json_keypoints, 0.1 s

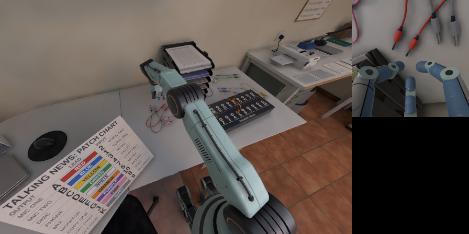R 684 66 822, 12 -21 -97, 84 54 -1, 23, tips 0 -20 147, 16 10 147, -17 10 147. Base. Camera 54 184 1393, 58 -21 -79, -34 -94 0
{"arm": {"points": [669.3, 91.3, 938.8, 665.9, 54.7, 822.6, 701.9, 78.0, 822.1], "thumb": [0.0, -19.7, 146.7], "index": [16.4, 9.8, 146.7], "middle": [-16.8, 10.0, 146.7]}, "base": [0.0, 0.0, 0.000]}

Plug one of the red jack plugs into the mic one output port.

{"arm": {"points": [668.2, 90.5, 926.6, 665.7, 53.9, 810.3, 701.6, 77.8, 810.1], "thumb": [0.0, -20.2, 146.1], "index": [16.3, 9.9, 146.8], "middle": [-17.2, 9.5, 146.4]}, "base": [0.1, 0.1, 0.000]}
